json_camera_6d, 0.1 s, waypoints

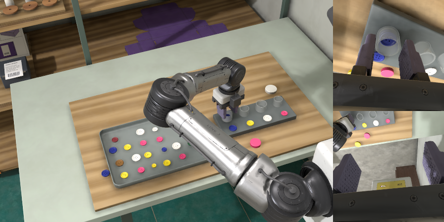R 377 -367 1271, 5 70 71, 95 -26 19, 94. L 209 -2 1473, 5 70 71, 86 -40 33, 37. Base. Camera 1949, -5 -70 -71
{"right": {"position": [0.377, -0.367, 1.271], "rotation": [-0.322, -0.661, 0.678, 0.945, -0.264, 0.191], "gripper": 0.094}, "left": {"position": [0.209, -0.002, 1.473], "rotation": [-0.514, -0.592, 0.621, 0.856, -0.396, 0.332], "gripper": 0.037}, "base": [0.000, 0.000, 0.000]}

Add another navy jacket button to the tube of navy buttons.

{"right": {"position": [0.377, -0.367, 1.271], "rotation": [-0.322, -0.661, 0.678, 0.945, -0.264, 0.191], "gripper": 0.094}, "left": {"position": [0.206, -0.005, 1.470], "rotation": [-0.514, -0.592, 0.621, 0.857, -0.395, 0.331], "gripper": 0.037}, "base": [-0.001, 0.000, 0.000]}
